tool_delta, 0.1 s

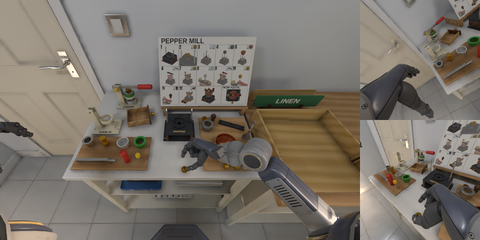R 25 505 247, -58 79 -22, -37 -1 93, 22, tips 15 21 125, 15 73 126, 6 44 74, -10 40 66, -21 39 60. L -477 382 219, 0 100 0, 0 0 -100, 96, tips 15 12 123, 21 -106 124, 4 -106 125, -13 -107 122, -28 -104 102. Base. Head 0 49. Camera 579, 0 75 66, 100 0 0

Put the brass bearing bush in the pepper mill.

R491493514499506503499t500500500i500500500m500500500r500500500l500500500 L500500500500500500500 B500500500 E501500
